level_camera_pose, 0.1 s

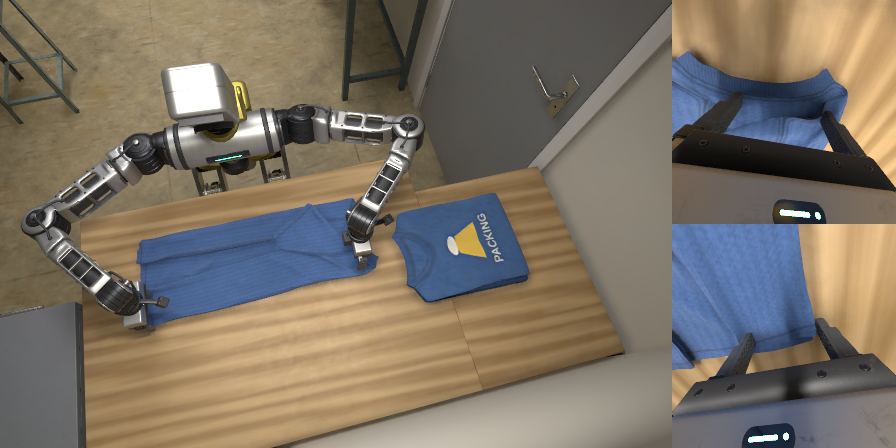R -483 1207 221, 0 100 0, 23 0 -97, 85. L 94 1208 413, 0 100 -2, 19 -2 -98, 109. Base. Camera 1223, 2 93 38, 100 -3 0
R379802305500600500523500403085 L524802353500600498519498402109 B500500500

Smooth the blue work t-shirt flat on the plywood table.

R379802305500600500524500403085 L524802353501600498519498402110
